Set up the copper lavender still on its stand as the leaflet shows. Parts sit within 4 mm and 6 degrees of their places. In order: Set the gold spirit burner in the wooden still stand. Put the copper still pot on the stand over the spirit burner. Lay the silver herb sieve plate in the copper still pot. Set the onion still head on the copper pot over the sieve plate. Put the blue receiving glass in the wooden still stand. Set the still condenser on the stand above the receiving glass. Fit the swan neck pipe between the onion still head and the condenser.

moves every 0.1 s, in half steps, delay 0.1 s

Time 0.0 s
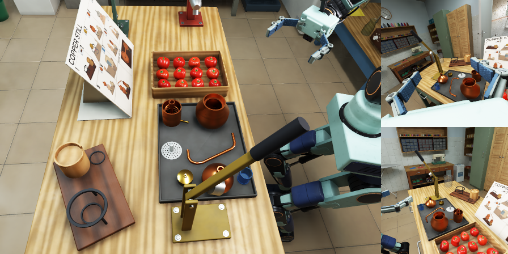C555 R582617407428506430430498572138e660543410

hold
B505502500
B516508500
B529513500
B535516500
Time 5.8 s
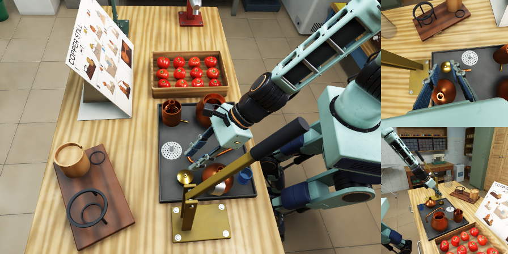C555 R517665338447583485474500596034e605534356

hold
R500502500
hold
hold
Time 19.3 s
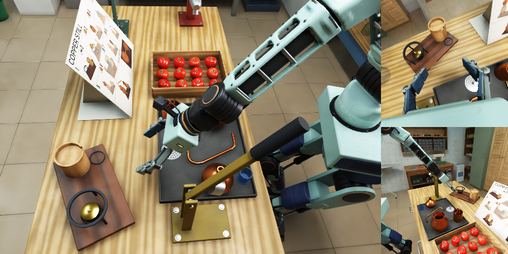C555 R489658344439579507513501599104e591542357

R579486573503538499500
R579486573501538498500
R579488570501538498500
R579486573503540499500
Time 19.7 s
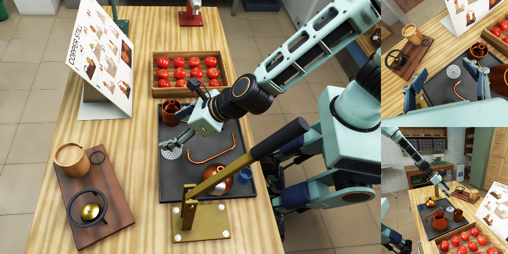C555 R504655358443579522537501593104e600536357

R582486573503538499500
R580486572503538499500
R579486573503538499500
R580486572501536498500
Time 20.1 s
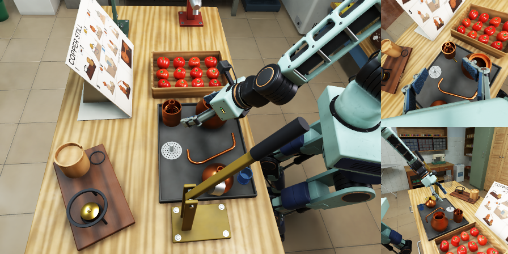C555 R522652374451578538562501579104e610531361

R578490572501536498500
R566512572503532499500
R548534563503526499500
R525542544501516498500
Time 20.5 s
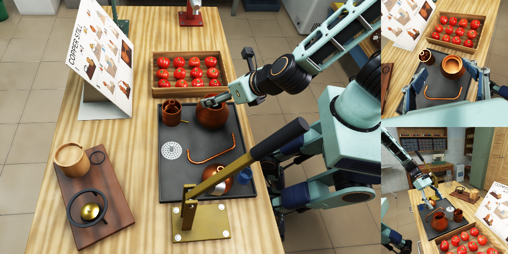C555 R537653389461578549579501561104e617529366

R506538525
R499522509
R499508502
hold
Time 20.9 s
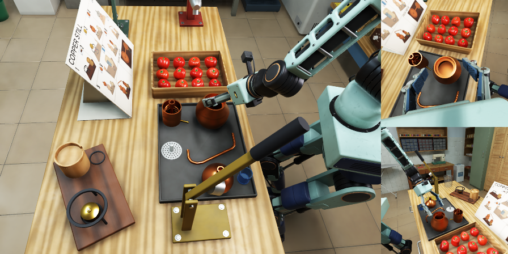C555 R539659394464578551582500557104e611531364

hold
hold
R496516502e485508483
R491532506501500503500
R487538509
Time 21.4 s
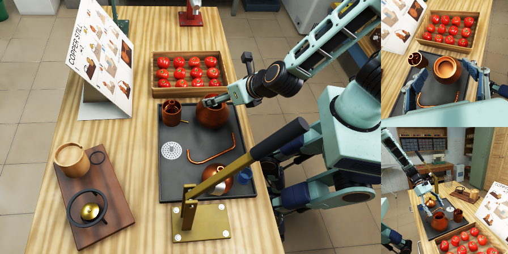C555 R538662395464578551582500557104e607533361

R490538508
R494532510
R496522507
R498510503
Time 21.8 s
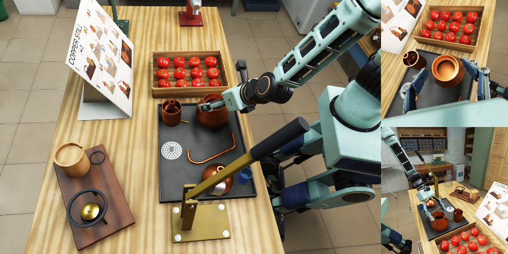C555 R537669396464578551582500557104e601536357

hold
hold
R500500500500500500464
hold
hold
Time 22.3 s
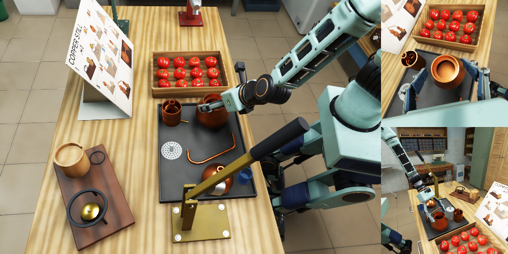C555 R536670397464578551582501557102e600537357

hold
hold
hold
hold
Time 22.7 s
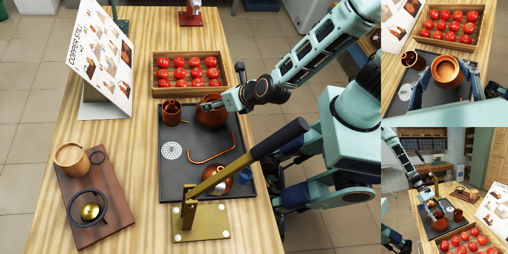C555 R536670397464578551582501557078e600537357

hold
R499478497
R496454495500498500500
R489428488500494500500
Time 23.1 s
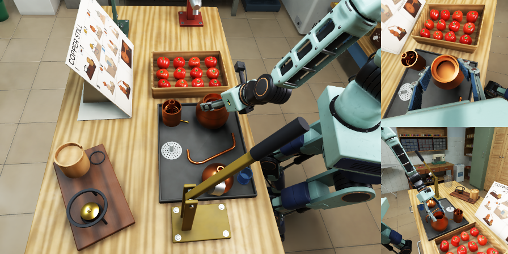C555 R536667396464578551582500558078e604534359

R476414478500490500500
R459420460500484500500
R443434443502478501500
R432458431502474501500
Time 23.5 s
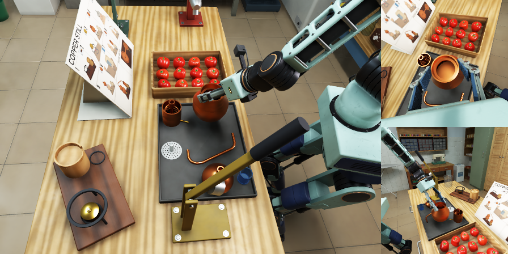C555 R529651390459578547576500565078e615529365

R425474424501470503500
R424486426499468502500
R425490424499466502500
R425492424499466502500
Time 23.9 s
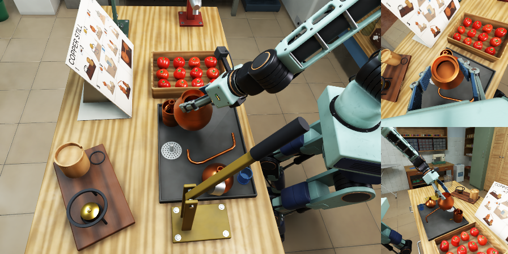C555 R515646376451578538561500579078e612531363

R424492422499466502500
R425492424500466500500
R425490424501466503500
R426490423499466502500
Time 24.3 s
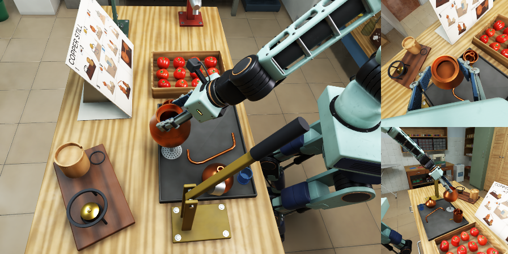C555 R498644359443578525540500592078e604534361

R426490423499466502500
R425490424499466502500
R426492423499466502500
R425490424499466502500
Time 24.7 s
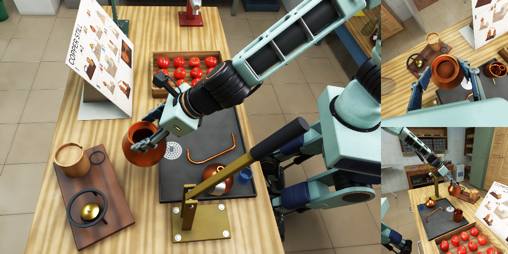C555 R480642339438578507512500599078e590541362

R425490424499466502500
R426490426499468502500
R427492424499468502500
R426496423498468503500
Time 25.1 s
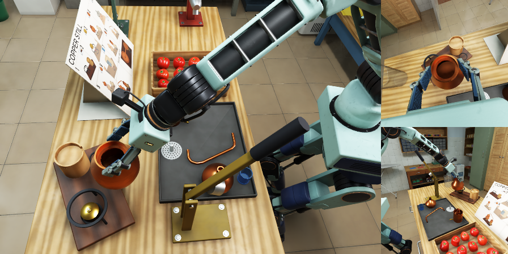C555 R465641325438578494490500600078e580549365

R430504428498470503500
R447520445498476503500
R464536463499484502500
R481542481499492502500
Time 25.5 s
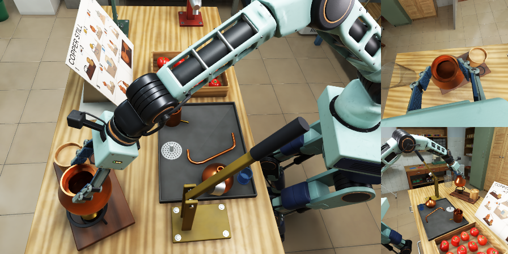C555 R450644309440578480468500595078e564568367

R494538491e490520489
R499520497e498506492
R501504498e499502497
hold
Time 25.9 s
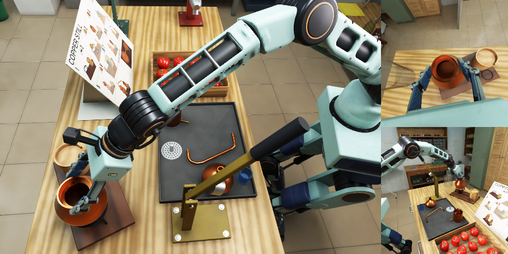C555 R448650307440577478466500594078e562571365

hold
R502498501
hold
hold
hold
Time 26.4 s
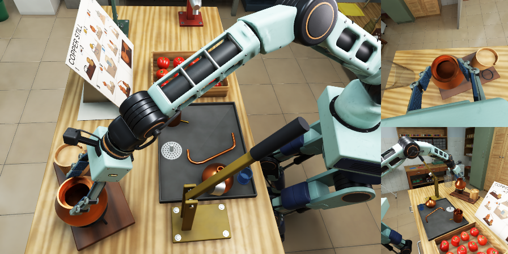C555 R448650307440577478466500594078e562571365

R500506500497498501500
R499514502
R501520503
R503516499
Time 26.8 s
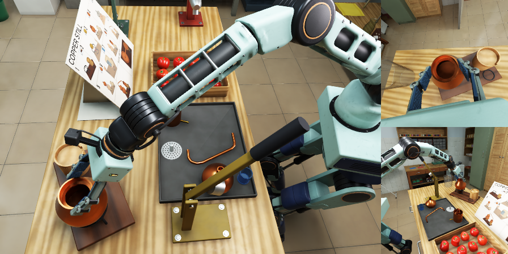C555 R448653308440577477465501594078e562572366

R501510498
hold
R502500501
hold
hold
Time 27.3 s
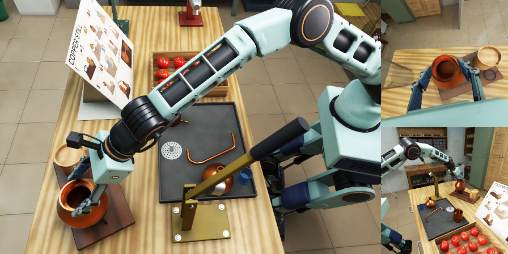C555 R448654308440577477465501594078e561572366

R500500500500500500513
hold
hold
hold
hold
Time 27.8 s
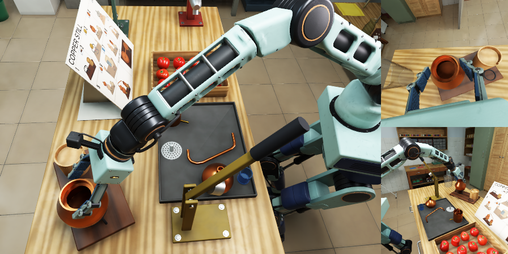C555 R448654308440577477465501594091e561572366

hold
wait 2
R508482505
R519464512500502500460
R538450526500502500460
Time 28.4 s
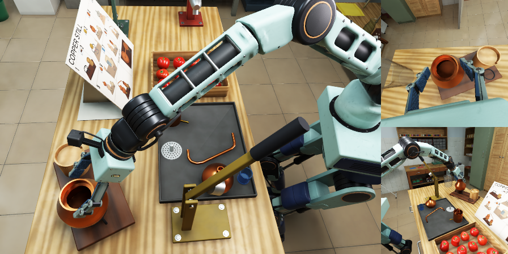C555 R449652308440577477465501594091e562571367

R556454539501502498460
R567476556500504500461e557424526
R571504563500506500500e558432517
R572522569500506500500e555442511
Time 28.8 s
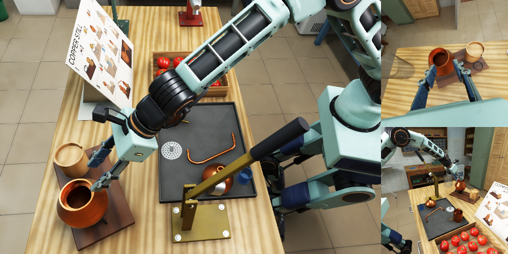C555 R464645320439576479469501595040e575553372

R572528569501506498500
R572532566501508498500
R572532566500508500500
R572532566500506500500
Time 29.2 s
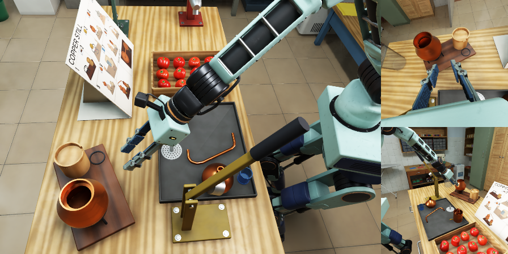C555 R478651333438576482473501596040e584545372

R572532566501506498500
R570532565501506498500
R570532565501506498500
R572534569503508499500
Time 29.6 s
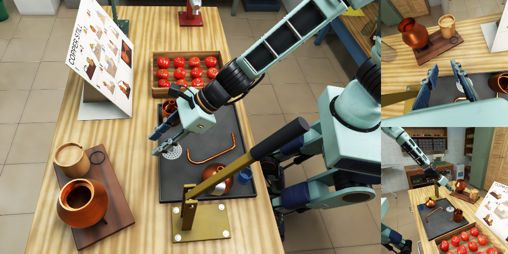C555 R494658348437576484477501597040e594539365

R567538566502508501500e512496484
R550552552500506500500e486512489
R528564541501504498500
R511562521
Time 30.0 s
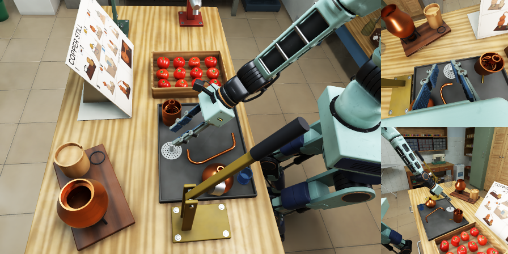C555 R507670362436575487482501598040e593540359

R499544506
R494522501
hold
R500500500
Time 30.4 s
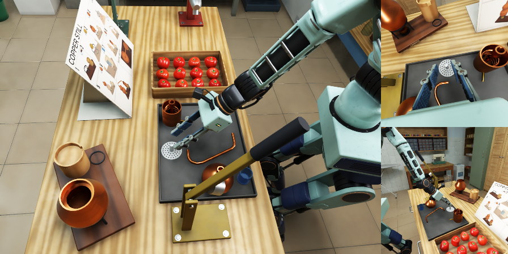C555 R506676363436576488482501598040e588544357

hold
hold
R493516500
R486532500
R483540501499502502500
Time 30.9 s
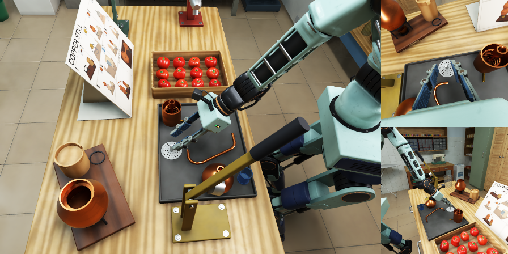C555 R506678363436576488482501598040e587546356

R486538500
R488532497
R492522497
R497512498
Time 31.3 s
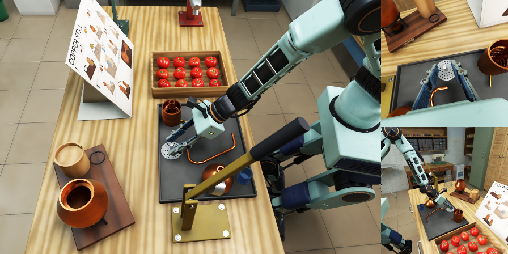C555 R502686362435575488483501599040e579554352

hold
R500500500
R502500501500500500460
hold
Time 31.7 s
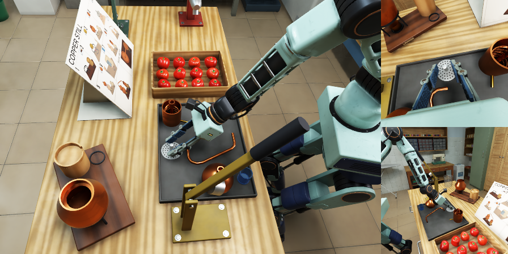C555 R502687362435575488483501599038e578554352

hold
hold
hold
hold
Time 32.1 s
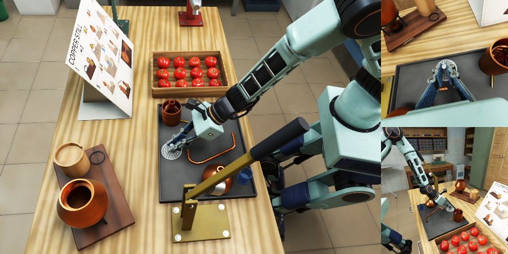C555 R502687362435575488483501599012e578554352

hold
hold
R498478499
R497456498
